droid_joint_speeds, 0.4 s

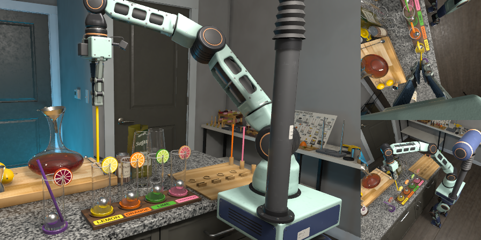R joints -22 36 57 53 -31 102 156, 385 413 1306, 0 1 -100, -100 1 0, 6. Torso joints 425. Base. Camera -521 728 1397, 81 -56 -16, -57 -82 2

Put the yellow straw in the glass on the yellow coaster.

[0.29, -0.05, 0.06, 0.76, 0.08, -0.61, 0.14, 1.00, 0.000, 0.000, 0.000, 0.000]
